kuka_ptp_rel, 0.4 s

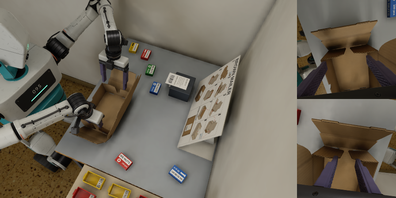R joints 129 11 -112 87 136 -74 148, 416 28 84, -6 17 -98, -99 -12 4, 46. L joints 146 58 -123 111 127 -88 142, 382 245 115, 3 -18 -98, 99 10 1, 104. Torso joints 209. Base. Camera 823 -247 1010, -24 47 -85, 87 49 3

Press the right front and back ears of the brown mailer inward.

R: PTP_REL {A1 -0.15, A2 -0.12, A3 -0.04, A4 -0.27, A5 0.01, A6 -0.08, A7 -0.13}
R: GRIP(47.0)
L: PTP_REL {A1 -3.80, A2 1.01, A3 -1.50, A4 1.57, A5 -3.48, A6 3.35, A7 0.18}
